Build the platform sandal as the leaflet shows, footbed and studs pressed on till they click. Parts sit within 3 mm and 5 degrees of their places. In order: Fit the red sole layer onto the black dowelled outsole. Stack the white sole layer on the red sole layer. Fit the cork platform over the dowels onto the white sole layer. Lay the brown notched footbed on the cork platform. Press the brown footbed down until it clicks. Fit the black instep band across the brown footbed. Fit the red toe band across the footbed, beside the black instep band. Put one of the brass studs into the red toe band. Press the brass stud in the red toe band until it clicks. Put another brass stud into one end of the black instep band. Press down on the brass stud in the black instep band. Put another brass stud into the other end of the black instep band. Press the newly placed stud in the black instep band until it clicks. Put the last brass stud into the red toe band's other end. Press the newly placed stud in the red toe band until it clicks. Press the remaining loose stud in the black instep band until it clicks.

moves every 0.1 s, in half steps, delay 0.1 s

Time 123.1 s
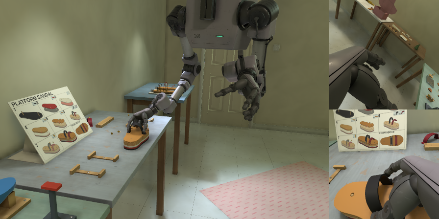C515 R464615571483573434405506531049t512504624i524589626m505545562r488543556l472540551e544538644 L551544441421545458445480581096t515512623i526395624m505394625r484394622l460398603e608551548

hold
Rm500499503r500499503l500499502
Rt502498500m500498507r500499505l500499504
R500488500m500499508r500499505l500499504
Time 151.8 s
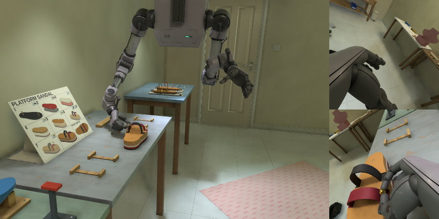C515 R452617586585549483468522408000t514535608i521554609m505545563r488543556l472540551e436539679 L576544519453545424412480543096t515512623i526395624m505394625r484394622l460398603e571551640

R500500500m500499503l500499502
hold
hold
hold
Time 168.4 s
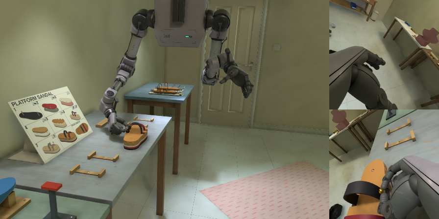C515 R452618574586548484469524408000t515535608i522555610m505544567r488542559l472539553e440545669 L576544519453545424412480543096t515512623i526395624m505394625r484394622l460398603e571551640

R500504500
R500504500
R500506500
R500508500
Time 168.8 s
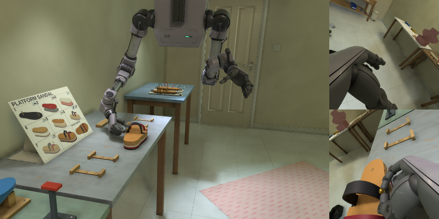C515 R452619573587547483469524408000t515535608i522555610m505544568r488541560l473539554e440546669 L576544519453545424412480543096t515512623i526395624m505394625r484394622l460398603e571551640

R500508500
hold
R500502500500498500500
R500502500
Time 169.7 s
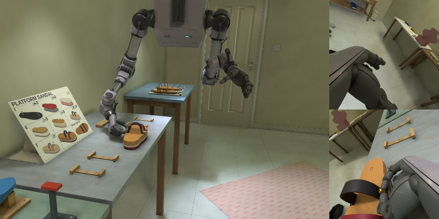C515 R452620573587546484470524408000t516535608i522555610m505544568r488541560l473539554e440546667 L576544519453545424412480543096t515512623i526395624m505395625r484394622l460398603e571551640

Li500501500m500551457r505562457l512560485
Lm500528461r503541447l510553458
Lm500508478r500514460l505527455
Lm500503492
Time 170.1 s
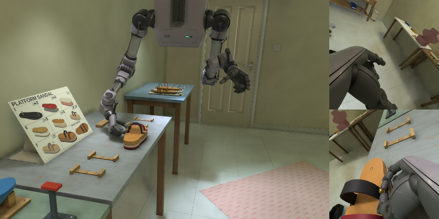C515 R452620573587546484470524408000t516535608i522555610m505544568r488541560l473539554e440546667 L576544519453545424412480543072t515512623i526396625m505455585r489459583l473459589e571551640

Lm500500494r500500495l500499490
Rt500505498i500496498 Lm500500496l500499496
R500504500t501513494i499489493
R500506500
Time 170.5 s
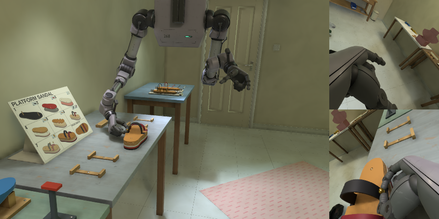C515 R452620573587546484470524408000t516535608i522555610m505544568r488541560l473539554e440546667 L576544519453545424412480543071t515512623i526396624m505457576r489460567l473463561e571551640

Rt500504498i500497498 Ll500500499
Rt500499500i500502501
hold
Rt499498501i500503501
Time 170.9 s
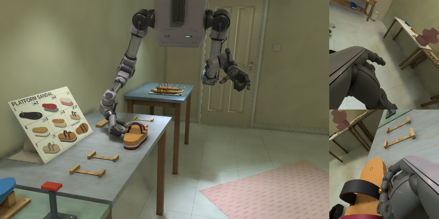C515 R452620573587546484470524408000t516535608i522554609m505544568r488541560l473539554e440546667 L576544519453545424412480543071t515512623i526396624m505457574r489460566l473463560e571551640

hold
Rt499497500i500505501
hold
Rt499497500i500506501
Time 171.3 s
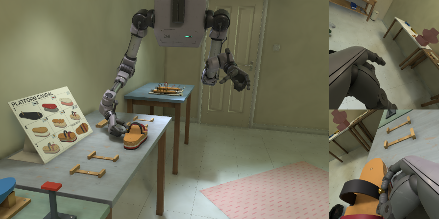C515 R452620573587546484470524408001t516533608i522555608m505544568r488541560l473539554e440546667 L576544519453545424412480543071t515512623i526396624m505457574r489460566l473463559e571551640

Rt499497501i500506502
R499502502502502501500i500507503
R499498502503500513500
R502492501504500527500i501507504
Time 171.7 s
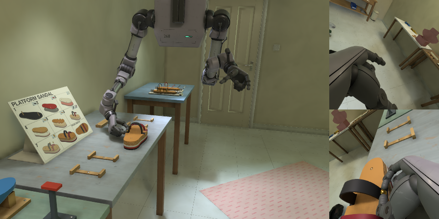C515 R452620573587546484470524408003t516532607i522556608m505544568r488541560l473539554e440546667 L576544519453545424412480543071t515512623i526396624m505457574r489460566l473463559e571551640

R503488497505500535500
R504488495505502535500t499503500i500503501m500500507r500499506l500499506
R505492497505502535500t500507500i500498499
R504494501505500535500
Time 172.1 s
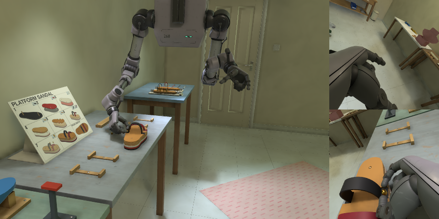C515 R452619573574565486464520409008t515530608i522563611m505543569r489541561l473538555e448546672 L576544519453545424412480543071t515512623i526396624m505457574r489460566l473463559e571551640

R506492499505500535500i500498499l500500501
R504494498505500532500t500502500
R503498500502500520500
R500504500501500508500t500502500
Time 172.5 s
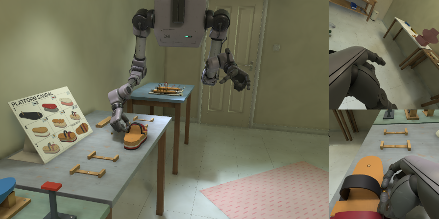C515 R452618573556582488460514409000t515537608i522560610m505544574r489540566l473538560e461548674 L576544519453545424412480543071t515512623i526396624m505457574r489460566l473463559e571551640

R499506502t500503500
R500508500t500503500
R502512501t500503500
R502516501t500499500
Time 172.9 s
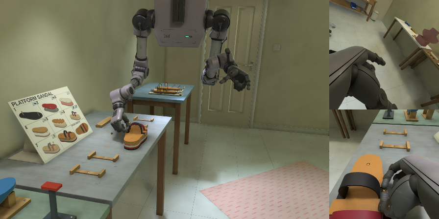C515 R452619574553584489460513410000t515539608i522560610m505544574r489540566l473538560e463548674 L576544519453545424412480543071t515512623i526396624m505457574r489460566l473463559e571551640

R500518503t501503498i500496498m500500499r500500499l500500499
R502520504m500500498l500500498
R503520505i500496499r500500498
R502518507t500505499m500500498
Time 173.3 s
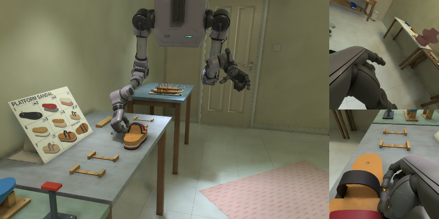C515 R452621573553584488459512409000t516538607i522559608m505544574r489540565l473538559e463548673 L576544519453545424412480543071t515512623i526396624m505457574r489460566l473463559e571551640

R503510505t500506499i500495499m500500498r500500498l500500499
R502500504t500505499i500496499m500500499r500500499
R502488501t500501500i500499500r500500501
R500476500t500499499i500500499m500500501r500500501l500500501
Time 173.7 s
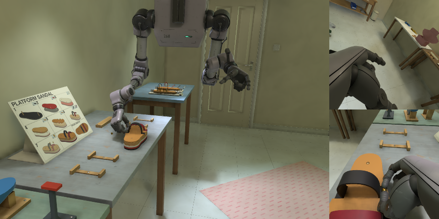C515 R452620573553584488459513409000t516539607i522559609m505544571r489540563l473538557e463548673 L576544518453545424412480543071t515512623i526396624m505457574r489460566l473463559e571551640

R496462499t501498500
R490450500499502502500i500501499m500500501
R480432496497504510500t500496500i500501500m500500501r500500501
R472418490495508519500t499496501i500501501m500500501l500500501 L503502500t500498500i499506501
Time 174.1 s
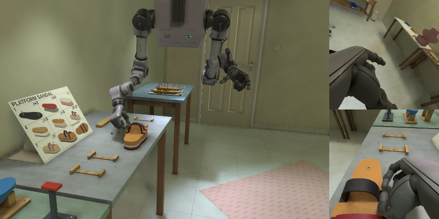C515 R452615574553584488459513410000t516537607i522559608m505544572r489540564l473538558e462547676 L576543519453545424412480543071t515512623i526396624m505457574r489460566l473463559e571551640

R467412486493510528500t499496501i500501501m500500502r500500501 L511512496508498496500t500495501i499509501
R466412482492512532500i500501501r500500501 L519528495516498493500t500492501i499511501
R465412479493514533500 L521554494523498491500t500491501i499511499
R465412479493514533500r500500501 L515578494531496487500t500490501i499511494
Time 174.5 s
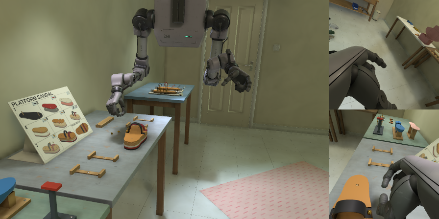C515 R444595571535592481452500413004t516533608i522560609m505543574r489540565l473538559e464546679 L578546518454550427411479541061t515507624i525405626m505457574r489460566l473463559e576552638

R464410481492512535500t500499500 L509594495535496485500t500490496i499510489
R462412480491512534500 L505598494535496485500t500489491i499509486
R465412479491512534500 L505600497535494485500t500489487i499509490
R465414479492514535500 L504598495535494485500t500490487i499509495
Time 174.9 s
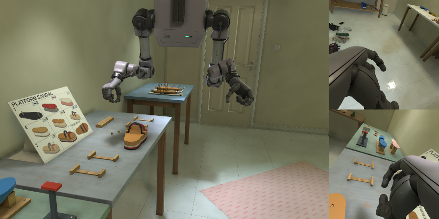C515 R435576566510596473446482418005t516532608i522561609m505544574r489540566l473538559e473548674 L581566517462570440408480534040t515493621i524420615m505457574r489460566l473463559e577554633

R465414479492514535500 L501600493537496484500t500490492i499510499
R468424482493512531500 L501598493537496484500t500490497i499510500
R475440487494508523500 L498596496535496485500t500490499i499505500
R482460490494506516500 L498590496533496485500t500495500i500504500
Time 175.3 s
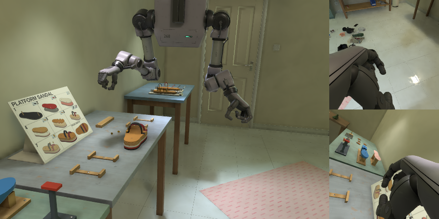C515 R427558562484593468444465425005t516532608i522561609m505544574r489540566l473538559e482551664 L582587517473587460405483526021t515480609i523432610m505457574r489460566l473463559e573555624

R491480495 L500570497525496489500
L500550497519498492500
R500500500502500501500 L500526500t500499500
Lt500498500
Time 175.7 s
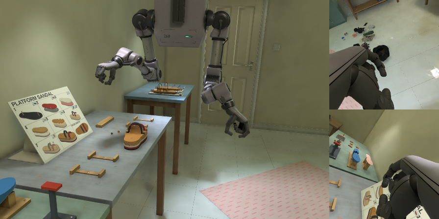C515 R424553561476591467445459427005t516532608i522561609m505544574r489540566l473538559e484551660 L582603517481595477403486520014t515475609i522436610m505457574r489460566l473463559e571556616

R500502500500500500500 Lt500497500
Lt500500499i500502499
R500500500 Lt501496498i500506497m500500498r500500498l500500499
Lt500500499i500500499m500499500r500500499l500500501
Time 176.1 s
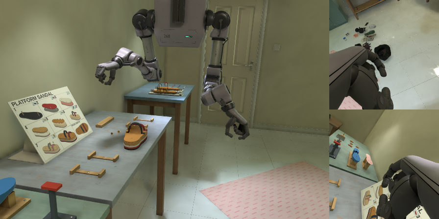C515 R424553561476591467445459427005t516532608i522561609m505544574r489540566l473538559e484551660 L582604517482596478403486520011t516473609i522436610m505457574r489460566l473463559e570556615

Lt500499501i500498501m500500501r500500501l500500501
Lm500500501r500500501
B500500498
Lt500499500 B500500494
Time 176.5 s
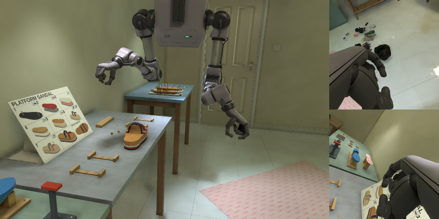C515 R424553561476591467445459427005t516532608i522561609m505544574r489540566l473538559e484551660 L582604517482596478403486520010t516472609i522437609m505456575r489460566l473463560e570556615

B499500489
B497500483
B496500476
B496499470
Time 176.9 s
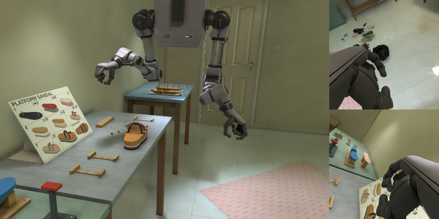C515 R422553564475591468443459429005t516532608i522561609m505544574r489540566l473538559e485551662 L579604516481596478404486523010t516471609i522436610m505456574r489460566l473463560e570556614

B495499464
B494499459
B493499452
B493499447
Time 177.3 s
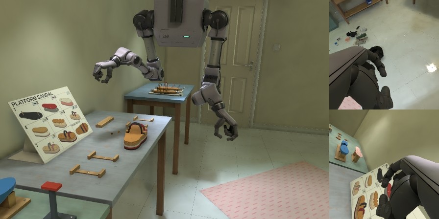C515 R416553577472591470436459435005t516532608i522561609m505544574r489540566l473538559e488551668 L567604513479596480406486533010t516471609i522436610m505456574r489460566l473463560e568556611

B492499443
B492499438
B491499433
B490499429
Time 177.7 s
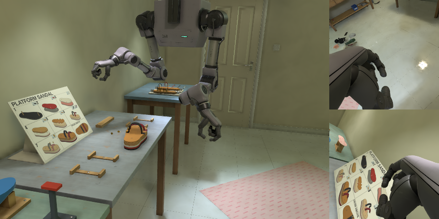C515 R409553596468591474428459444005t516532608i522561609m505544574r489540566l473538559e494551676 L549604511477596483412486546010t516471609i522436610m505456574r489460566l473463560e563556608

B489499426
B489499424
B489499421
B489499418
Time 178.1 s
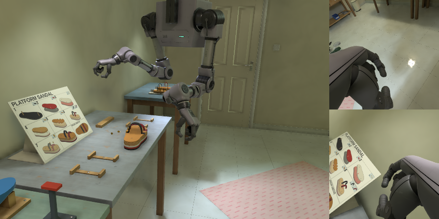C515 R404553629463591483416459463005t516532608i522561609m505544574r489540566l473538559e504551686 L520604513474596490425486565010t516471609i522436610m505456574r489460566l473463560e557556604

B488499415
B488499415
B488499412
B488499411
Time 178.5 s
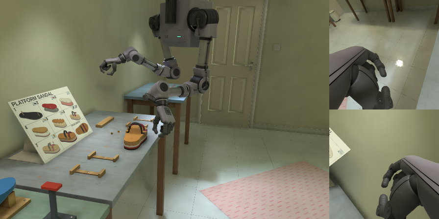C515 R407553663460591492410459485005t516532608i522561609m505544574r489540566l473538559e518551694 L491604522472596496444486581010t516471609i522436610m505456574r489460566l473463560e550556602

B487499411
B487499412
B488499412
B488499412
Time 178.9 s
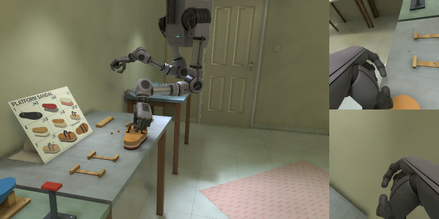C515 R419553697459591503409459508005t516532608i522561609m505544574r489540566l473538559e534551699 L464604540472596504466486593010t516471609i522436610m505456574r489460566l473463560e541556601

B488499415
B488499418
B489499421
B490499424
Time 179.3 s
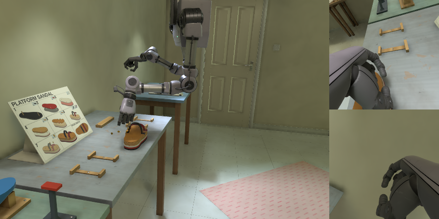C515 R436553724461591512413459528005t516532608i522561609m505544574r489540566l473538559e551551699 L445604560473596510488486598010t516471609i522436610m505456574r489460566l473463560e533556603

B490499425
B490499429
B491499434
B491499439
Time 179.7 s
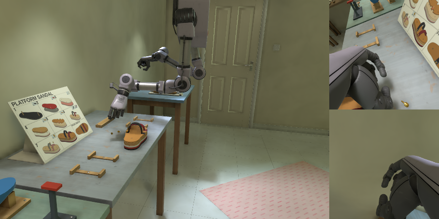C515 R462553747465591521423459549005t516532608i522561609m505544574r489540566l473538559e565551696 L430604587477596516513486598010t516471609i522436610m505456574r489460566l473463560e526556606

B492499443
B493499446
B494499452
B494499458
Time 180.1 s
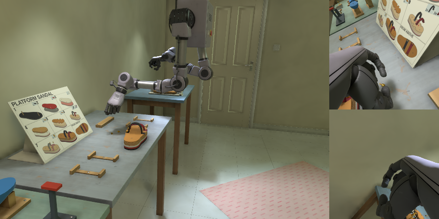C515 R482553760469591527433459562005t516532608i522561609m505544574r489540566l473538559e575551691 L423604607480596520530486595010t516471609i522436610m505456574r489460566l473463560e522556609

B495499464
B495500469
B496500475
B497500481
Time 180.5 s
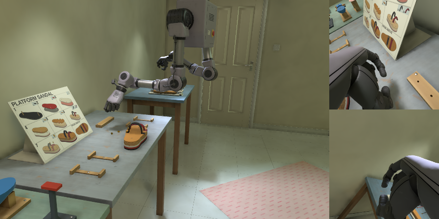C515 R497553766472591530440459569005t516532608i522561609m505544574r489540566l473538559e581551687 L421604621482596522540486591010t516471609i522436610m505456574r489460566l473463560e519556612

B499499488
B500499493
hold
hold
